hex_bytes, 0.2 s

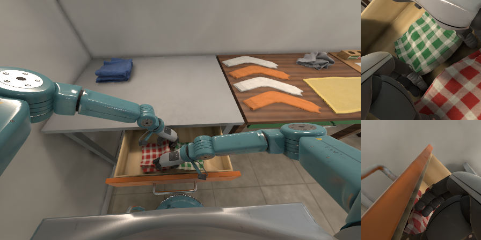R -65 562 143, -24 97 -1, -97 -24 -5, 42, tips 15 18 125, 21 75 126, 4 75 125. L -70 562 253, -24 97 -2, -97 -24 -5, 42, tips 15 -18 124, 21 -75 126, 4 -75 125. Base. Head -3 54. Camera 1295, 0 81 58, 100 0 0

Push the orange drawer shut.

8037E87DB8008008008F48008008008008008008008008008027E37D88008008008FD800800800800800800800800800800800800800800
